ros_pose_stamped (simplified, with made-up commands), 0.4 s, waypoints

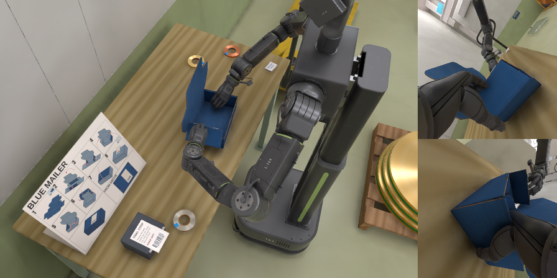R 416 -89 19, 48 6 -87, -4 100 5, 34, tips 12 16 104, 17 63 105, 3 63 105, -10 63 102, -23 65 92. L 403 185 118, 25 -41 -88, 1 91 -42, 75, tips 12 4 105, 17 -82 106, 3 -86 105, -11 -83 102, -23 -81 89. Base. Camera 114 932 1328, 18 -52 -83, -94 -33 1
right_pose: {position: {x: 0.4164, y: -0.0892, z: 0.0189}, orientation: {x: -0.012, y: 0.968, z: 0.027, w: 0.251}}
right_gripper: {position: 0.0335}
right_thumb: {thumb_x: 0.0120, thumb_y: 0.0164, thumb_z: 0.1044}
right_index: {index_x: 0.0175, index_y: 0.0626, index_z: 0.1052}
right_middle: {middle_x: 0.0030, middle_y: 0.0626, middle_z: 0.1052}
right_ring: {ring_x: -0.0103, ring_y: 0.0629, ring_z: 0.1022}
right_little: {little_x: -0.0233, little_y: 0.0650, little_z: 0.0922}
left_pose: {position: {x: 0.4029, y: 0.1847, z: 0.1181}, orientation: {x: -0.019, y: 0.969, z: -0.213, w: 0.123}}
left_gripper: {position: 0.0755}
left_thumb: {thumb_x: 0.0124, thumb_y: 0.0043, thumb_z: 0.1047}
left_index: {index_x: 0.0173, index_y: -0.0821, index_z: 0.1059}
left_middle: {middle_x: 0.0033, middle_y: -0.0855, middle_z: 0.1049}
left_ring: {ring_x: -0.0108, ring_y: -0.0834, ring_z: 0.1019}
left_little: {little_x: -0.0231, little_y: -0.0808, little_z: 0.0894}
base: {forward: 0.0000, left: 0.0000, turn_left: 0.000}

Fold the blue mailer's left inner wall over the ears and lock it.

right_pose: {position: {x: 0.4169, y: -0.0896, z: 0.0134}, orientation: {x: -0.012, y: 0.966, z: 0.027, w: 0.258}}
right_gripper: {position: 0.0336}
right_thumb: {thumb_x: 0.0130, thumb_y: 0.0165, thumb_z: 0.1044}
right_middle: {middle_x: 0.0031, middle_y: 0.0620, middle_z: 0.1052}
right_ring: {ring_x: -0.0103, ring_y: 0.0625, ring_z: 0.1022}
right_little: {little_x: -0.0236, little_y: 0.0643, little_z: 0.0922}
left_pose: {position: {x: 0.4081, y: 0.1224, z: 0.0926}, orientation: {x: -0.009, y: 0.961, z: -0.221, w: 0.165}}
left_gripper: {position: 0.0751}
left_thumb: {thumb_x: 0.0130, thumb_y: 0.0041, thumb_z: 0.1046}
left_index: {index_x: 0.0183, index_y: -0.0838, index_z: 0.1050}
left_middle: {middle_x: 0.0033, middle_y: -0.0838, middle_z: 0.1049}
left_little: {little_x: -0.0236, little_y: -0.0831, little_z: 0.0883}
base: {forward: 0.0000, left: 0.0001, turn_left: 0.000}
